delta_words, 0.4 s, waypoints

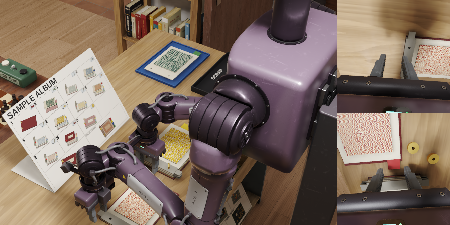R -71 1152 1071, 0 100 0, -83 0 56, 45. L -201 1107 851, 0 100 0, 56 0 83, 35. Base. Camera 1204, 0 65 76, 100 0 0

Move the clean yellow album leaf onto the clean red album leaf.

R right 77 up 18 away 129 tipaway 0 L right 0 tipaway 0 B500500500
